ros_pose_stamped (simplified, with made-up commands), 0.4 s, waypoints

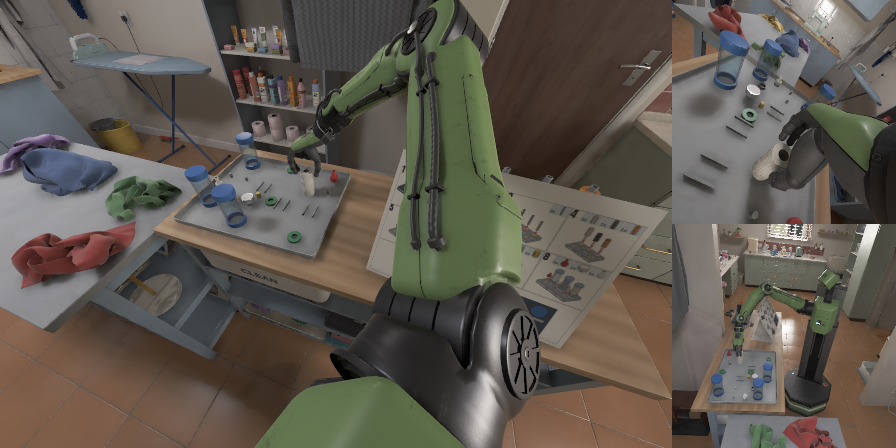R 567 -446 94, 0 0 -100, 93 37 0, 51, tips 15 14 124, 24 80 125, 7 80 126, -10 40 66. Base. Head -49 48. Camera 102 -59 514, 44 -50 -75, -75 -66 0
pose: {position: {x: 0.5668, y: -0.4458, z: 0.0939}, orientation: {x: -0.563, y: -0.827, z: 0.000, w: 0.001}}
gripper: {position: 0.0513}
thumb: {thumb_x: 0.0148, thumb_y: 0.0137, thumb_z: 0.1242}
index: {index_x: 0.0241, index_y: 0.0797, index_z: 0.1252}
middle: {middle_x: 0.0065, middle_y: 0.0803, middle_z: 0.1255}
ring: {ring_x: -0.0099, ring_y: 0.0403, ring_z: 0.0658}
base: {forward: 0.0000, left: 0.0000, turn_left: 0.000}
head: {pan: -0.850, tilt: 0.845}

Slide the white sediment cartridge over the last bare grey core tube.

pose: {position: {x: 0.5669, y: -0.4462, z: 0.0941}, orientation: {x: -0.562, y: -0.827, z: -0.001, w: 0.001}}
gripper: {position: 0.0266}
thumb: {thumb_x: 0.0148, thumb_y: 0.0257, thumb_z: 0.1243}
index: {index_x: 0.0241, index_y: 0.0677, index_z: 0.1252}
middle: {middle_x: 0.0065, middle_y: 0.0672, middle_z: 0.1256}
ring: {ring_x: -0.0100, ring_y: 0.0401, ring_z: 0.0652}
base: {forward: 0.0000, left: 0.0000, turn_left: 0.001}
head: {pan: -0.849, tilt: 0.845}
